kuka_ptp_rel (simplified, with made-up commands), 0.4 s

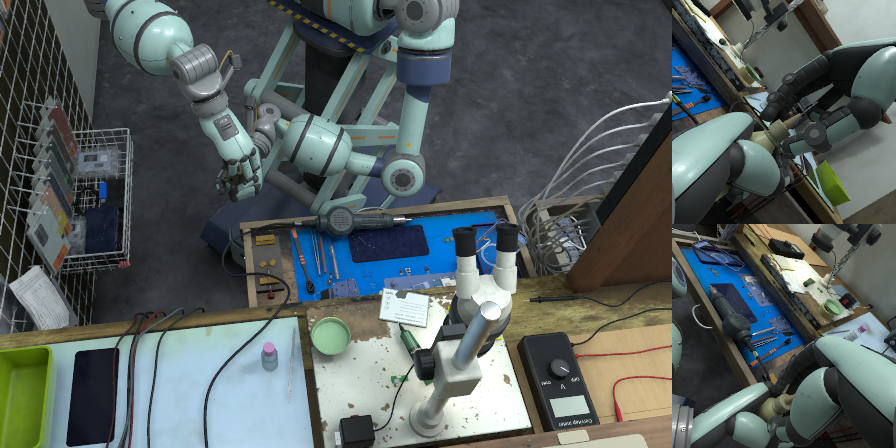R joints 86 16 -83 99 84 -66 9, 465 95 150, -6 -10 -99, 26 96 -11, 27, tips 15 26 124, 24 68 126, 6 69 125, -10 40 66. L joints 22 19 -65 115 -62 -92 165, 520 73 109, 96 -27 -1, -27 -96 0, 0, tips 23 -61 108, 21 -40 74, 7 -34 71, -9 -30 67. Torso joints 254. Camera 1011 662 1103, -48 -29 -83, -59 80 6

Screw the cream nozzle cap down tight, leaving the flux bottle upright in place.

R: PTP_REL {A1 3.40, A2 -1.66, A3 2.42, A4 -3.34, A5 5.23, A6 -2.78, A7 -3.74}
R: GRIP(27.2)
L: PTP_REL {A1 0.03, A2 -0.02, A3 0.02, A4 0.05, A5 0.03, A6 -0.02, A7 -0.09}
